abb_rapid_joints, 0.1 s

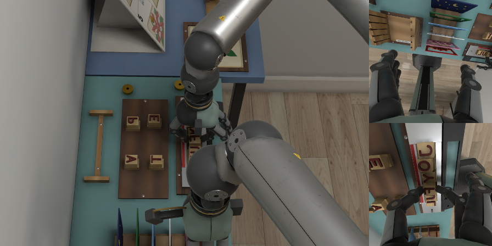R joints 113 61 -129 114 -70 4 -36, 449 -356 45, -3 0 -100, -100 7 3, 21, tips 0 -23 145, 23 78 145, 0 16 146, -23 78 145. L joints 131 4 -114 96 -65 39 -88, 485 -28 251, 0 0 -100, 0 -100 0, 126, tips 0 76 145, 23 -74 147, 0 -74 147, -23 -74 147. Torso joints 710. Base. Camera 597 361 1214, -9 -54 -84, -99 9 5
T_ROB_R: MoveAbsJ [113.3,60.6,-129.2,113.7,-69.7,4.1,-36.1], vmax, fine, tool0;
T_ROB_R: g_MoveTo 21.3;
T_ROB_R: Set_thumb [0.0,-22.5,144.5];
T_ROB_R: Set_index [23.0,78.2,145.1];
T_ROB_R: Set_middle [0.0,16.5,145.6];
T_ROB_R: Set_ring [-23.0,78.3,144.9];
T_ROB_L: MoveAbsJ [131.1,4.1,-114.1,96.1,-64.9,38.5,-88.2], vmax, fine, tool0;
T_ROB_L: g_MoveTo 126.1;
T_ROB_L: Set_thumb [0.0,75.7,144.9];
T_ROB_L: Set_index [23.0,-74.1,146.5];
T_ROB_L: Set_middle [0.0,-74.1,146.5];
T_ROB_L: Set_ring [-23.0,-74.1,146.5];
Set_torso [710.4];
Set_base [0.0,0.0,0.0];

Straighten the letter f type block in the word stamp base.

T_ROB_R: MoveAbsJ [112.6,60.5,-129.3,113.5,-69.1,3.6,-36.2], vmax, fine, tool0;
T_ROB_R: g_MoveTo 6.5;
T_ROB_R: Set_thumb [0.0,-8.2,139.6];
T_ROB_R: Set_index [23.0,77.9,145.3];
T_ROB_R: Set_middle [0.0,-3.5,136.6];
T_ROB_R: Set_ring [-23.0,78.4,144.6];
Set_base [-0.1,0.0,0.0];
